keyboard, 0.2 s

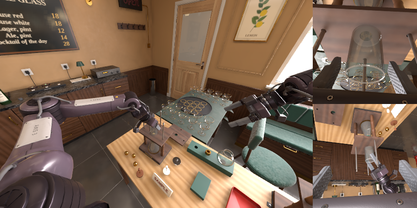R 344 315 380, -66 71 25, -35 0 -94, 110. L -18 494 498, 33 87 38, -76 0 65, 76. Base. Head 30 33. Camera 768, 0 55 84, 100 0 0

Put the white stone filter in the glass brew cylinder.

L> a6 r15 s7
